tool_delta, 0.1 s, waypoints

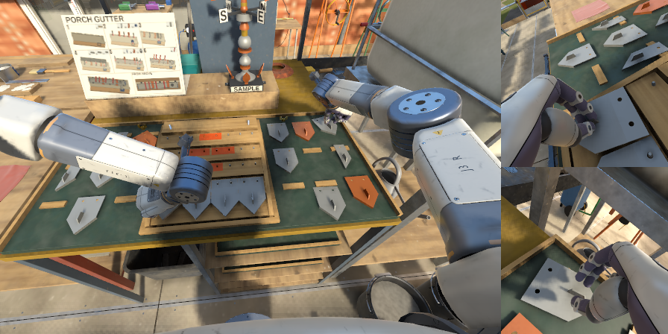R 328 500 680, -2 98 20, 93 -6 36, 20, tips 15 29 124, 23 65 125, 7 64 125, -10 40 66, -22 39 59. L -237 478 290, -11 95 30, 99 7 13, 0, tips 15 -41 124, 25 -53 125, 6 -55 125, -10 -43 56, -22 -41 51. Base. Camera 559, 0 76 65, 100 0 0

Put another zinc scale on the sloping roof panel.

R497501507500500500501t500500500m499501500r500500500l500500499 L500500508499498494501t502482492i497509496m500507496r500500500l501501501 B500501500
